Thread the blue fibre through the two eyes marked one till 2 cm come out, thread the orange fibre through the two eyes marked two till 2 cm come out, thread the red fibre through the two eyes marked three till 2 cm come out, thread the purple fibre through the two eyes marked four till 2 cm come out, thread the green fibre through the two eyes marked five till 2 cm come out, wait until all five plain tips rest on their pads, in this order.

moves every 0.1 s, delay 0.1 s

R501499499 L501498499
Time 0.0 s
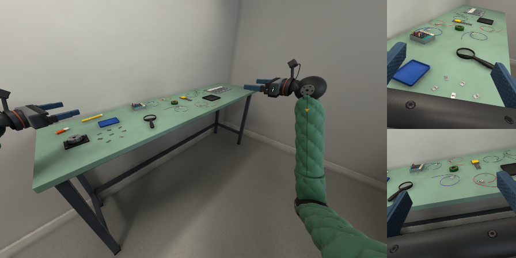C531 R569529411434507574574493567110e626640323 L369548383544507589589510455110e339641255

R501498499 L501497499
R501495499e498497501 L501495499e501497502
R500491499e498494500 L500491499e501493502
R500488498e498490500 L500487498e501489502
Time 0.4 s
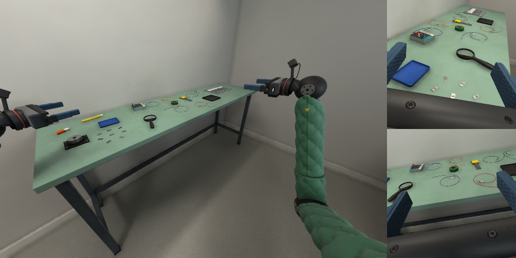C531 R570529411434507574574493567110e626640323 L369548383544507589589510455110e339642255

R501485498e498487500 L501484498e501486502
R501481499e498484500 L501482499e502483502
R501478499e498480501 L500478499e501480502
R501475499e499478502 L500475499e500478504
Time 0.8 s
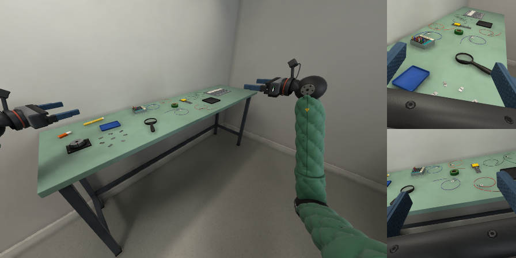C531 R569529411434507574574493567110e626641323 L369548383544507589589510455110e339642254

R501473499e500476504 L501472499e499476505
R501474499e499477503 L501474499e499477504
R501477499e498480501 L501477499e501479503
R500480499e498482499 L501480499e502481502
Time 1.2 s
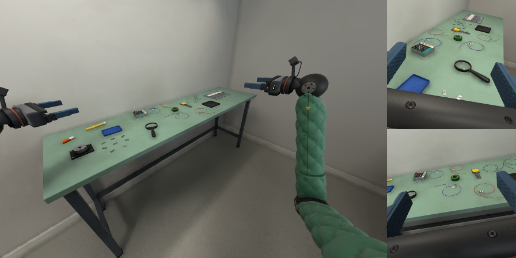C531 R570527411434507574574493567110e626638324 L369546383544507589589510455110e339640255

R500479499e498481499 L501478499e502480502
R501477499e498479501 L500476499e501479503
R501477498e498479501 L500477499e501479503
R501478498e498481500 L501479499e501480502
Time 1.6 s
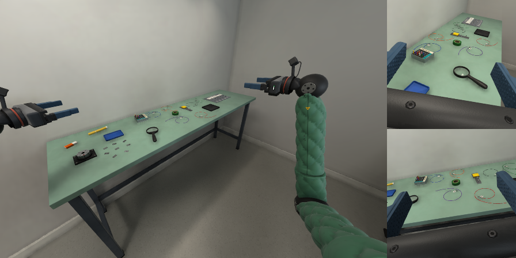C531 R569528411434507574574493567110e626638324 L369546383544507589589510455110e339640255

R501477499e498479501 L501477499e501479503
R501478499e498480500 L501477498e501479502
R501478499e498480500 L501478498e501479502
R501475499e498478501 L500475499e500477503
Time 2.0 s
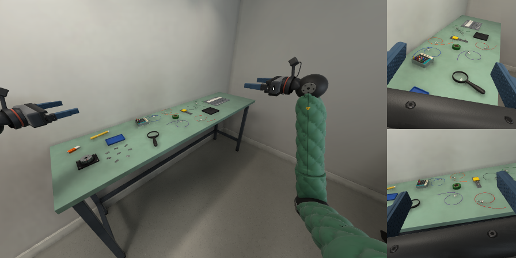C531 R570528411434507574574493567110e626640324 L370547383544507589589510455110e339641255

R501477499e498479500 L500477499e501479503
R500478499e498480501 L501477499e501479503
R500478499e498480501 L501477499e501479503
R501479498e498481500 L501478499e501480503
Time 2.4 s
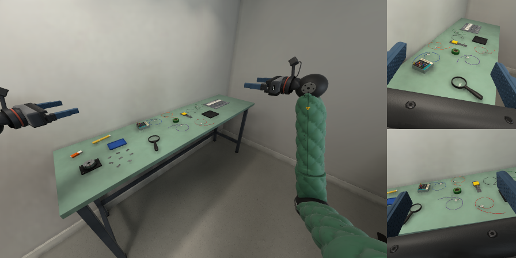C531 R569528411434507574574493567110e626639324 L369546383544507589589510455110e339641255

R501479498e498481500 L501479498e502481503
R501477499e498480501 L501477498e501480503
R501478499e498480501 L500478499e501480503
R501478498e498480501 L500477499e501479504
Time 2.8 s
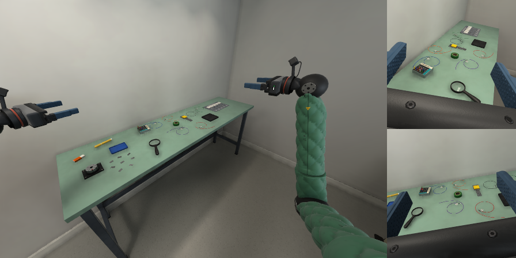C531 R569528411434507574574493567110e626639324 L369546383544507589589510455110e339641255

R501479498e497481500 L501479499e501480503
R501477499e497480501 L501477499e501479503
R501478499e498480501 L501478498e501480503
R501477499e498480501 L501477498e501479504
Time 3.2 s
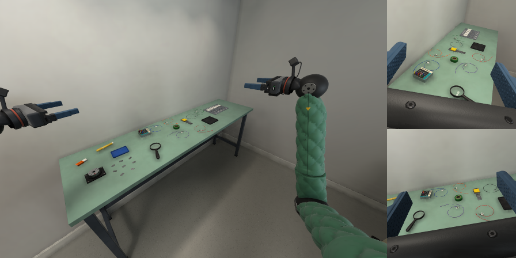C531 R570528411434507574574493567110e626640324 L369547383544507589589510455110e339641255

R501479498e498481500 L501479499e501480503
R501478498e498480501 L500478499e501479504
R501477499e498480501 L500477499e501479504
R501479499e497481501 L501478498e501480503
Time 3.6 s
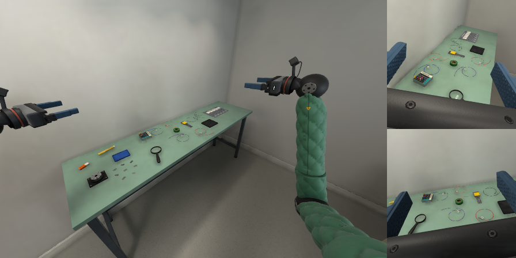C531 R570528411434507574574493567110e627640324 L369547383544507589589510455110e339641254

R501479499e497481501 L501478498e501480503
R501478498e498480501 L501477499e501479504
R501478498e498480501 L501477499e501479504
R501480499e497482500 L501480499e502481503
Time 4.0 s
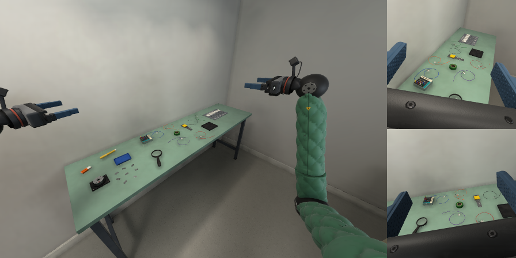C531 R570528410434507574574493567110e626640324 L370547383544507589589510455110e339641254

R501482499e497483499 L500482498e503482501
R501486498e496487498 L500486498e504486501
R500489498e497491499 L501489498e503490502
R500493499e498495501 L501493499e501494504
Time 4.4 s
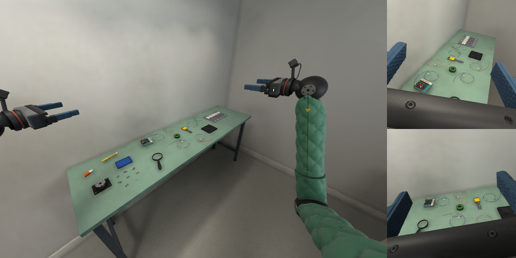C531 R570530410434507574574493567110e626640323 L369548382544507589589510455110e339642254

hold
hold
hold
hold
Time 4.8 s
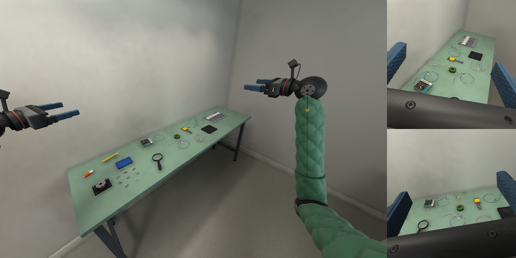C531 R569530411434507574574493567110e626640322 L369548383544507589589510455110e340641253

hold
B501499500
B502496501
B503493503
B505489504
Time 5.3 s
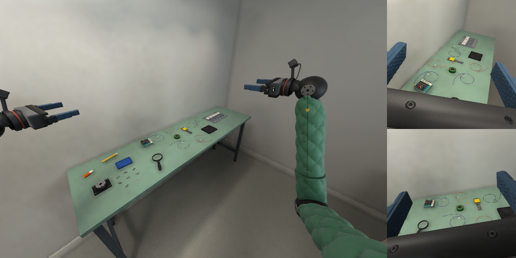C531 R569529411434507574574493567110e627640323 L369548383544507589589510455110e340641254

B507486504
B509482505
B511479506
B512475508
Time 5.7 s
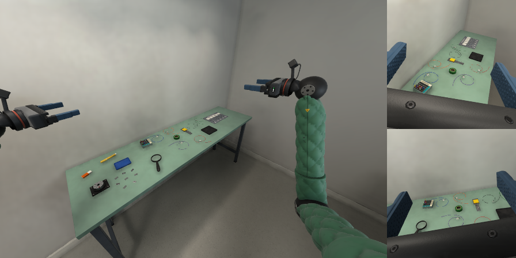C531 R570529411434507574574493567110e627640323 L370548383544507589589510455110e340641254

B514472509
B516469510
B517466510
B518463511
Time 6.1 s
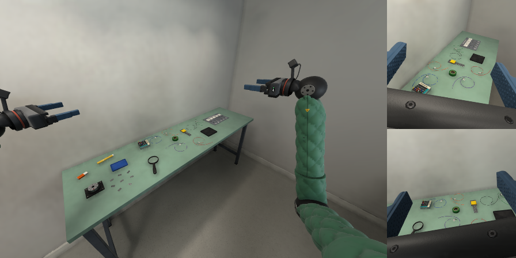C531 R570529411434507574574493567110e627640323 L370548383544507589589510455110e340641254

B520460512
B521458513
B523455514
B525451515
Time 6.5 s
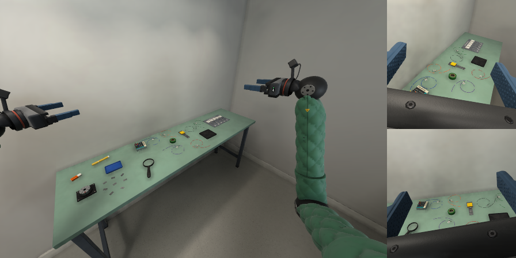C531 R570529411434507574574493567110e626640323 L370548383544507589589510455110e340641254

R503500500 B525450516
B527447517
B528445517
B529443517
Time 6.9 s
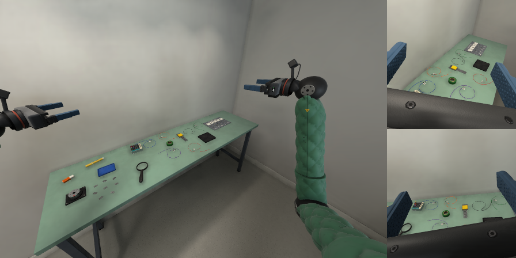C531 R570529411434507574574493567110e627640323 L370548383544507589589510455110e340641254

B530440519
B531439519
B531439518
B533436520
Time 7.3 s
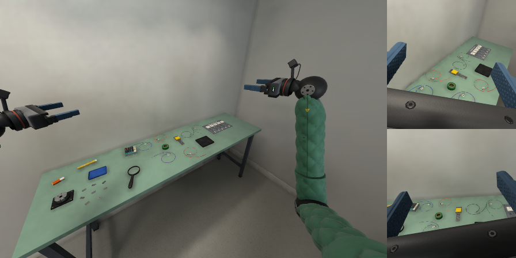C531 R570530411434507574574493567110e626640323 L369548383544507589589510455110e339641254

B534435521
B534434521
B533435520
B533434520
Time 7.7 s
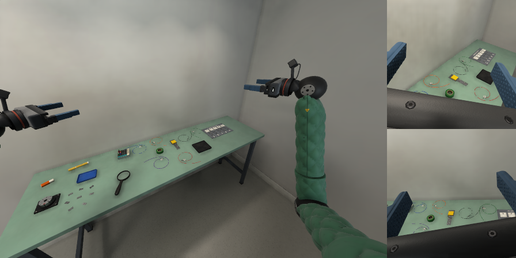C531 R569530411434507574574493567110e626640323 L369548383544507589589510455110e340641254

B534433520
B535431521
B535433521
B535432522
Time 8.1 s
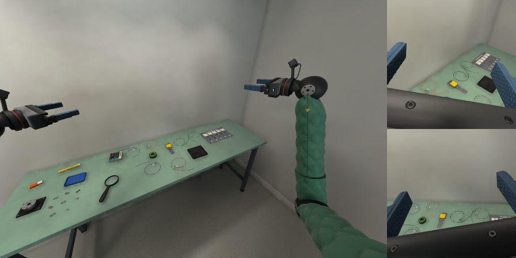C531 R569529411434507574574493567110e626640323 L369548383544507589589510455110e340641254

B535432521
B535433521
B534434521
B533435520
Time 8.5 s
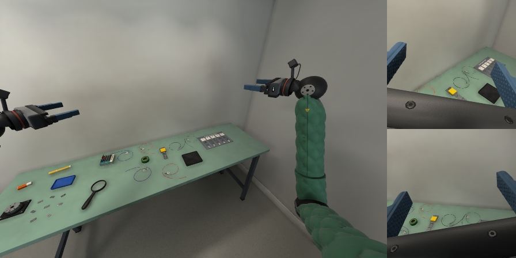C531 R569529411434507574574493567110e629640326 L369548383544507589589510455110e343641255

B533435520
B532437520
B531439519
B531439518
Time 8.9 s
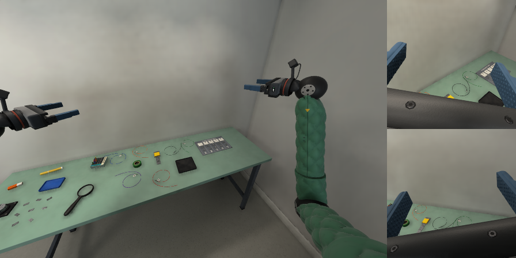C531 R569529411434507574574493567110e628640325 L369548383544507589589510455110e342641254

B530442518
B529444518
B528445517
B526448516
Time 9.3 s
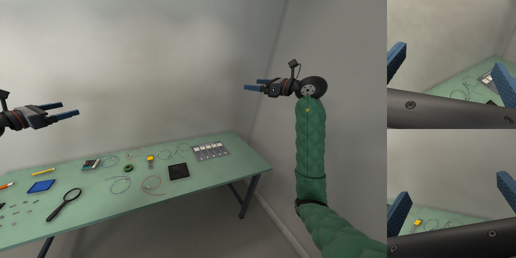C531 R569530411434507574574493567110e628640325 L369548383544507589589510455110e342641254

B525451515
B525452515
B522455514
B521457514
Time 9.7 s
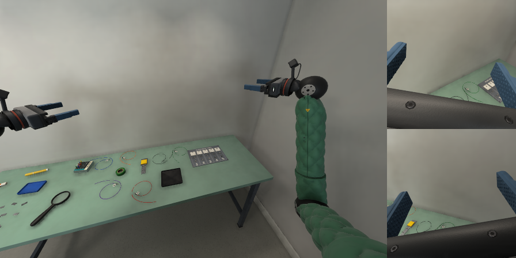C531 R569530410434507574574493567110e626640322 L369548382544507589589510455110e339641253

B520461512
B519463511
B517466511
B515469510
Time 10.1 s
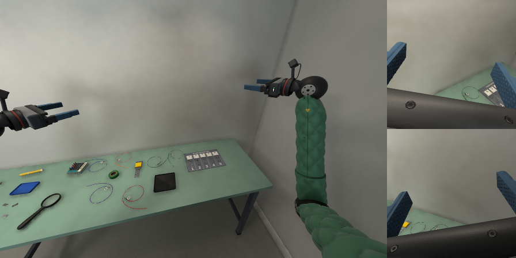C531 R569529410434507574574493567110e626640322 L369548382544507589589510455110e339641253

B514472508
B513475508
B511479507
B509482505
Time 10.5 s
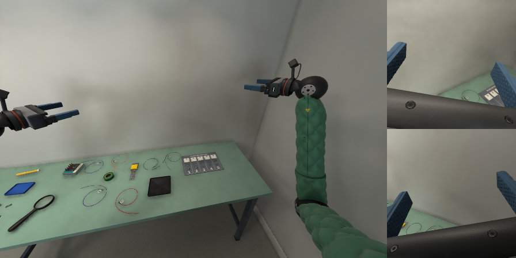C531 R569529410434507574574493567110e626640322 L369548382544507589589510455110e339641253

B507486504
B505489504
B503493502
B502497501
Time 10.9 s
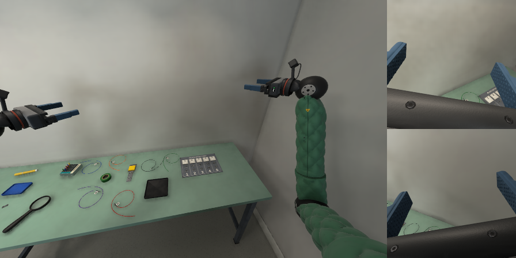C531 R569530410434507574574493567110e626640322 L369548382544507589589510455110e339641253

hold
hold
hold
hold
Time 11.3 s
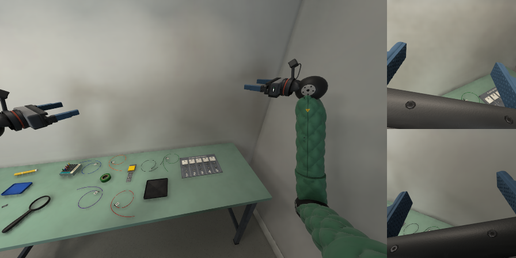C531 R570529410434507574574493567110e626640322 L369548382544507589589510455110e339641253

hold
R498511499 L495508503499499500480
R493523500 L487520507497498500500
R488535501499499498500 L478534512491496500500
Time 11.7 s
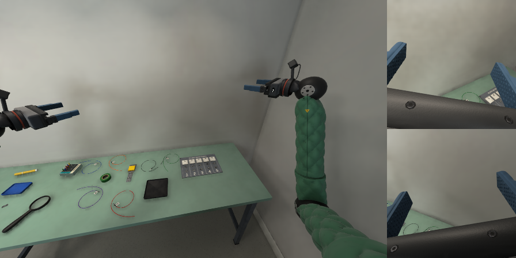C531 R569531411434507574574493567110e626641321 L368550383544508590589510456107e340642253

R486542501498497497500e490523480 L471543515485492500500
R485547501498496496500e491523479 L471544515482489499500
R484547501498495494500e494520479 L473541514481486497500
R485546500498494494500e497515481 L475537512481484497500e493490505
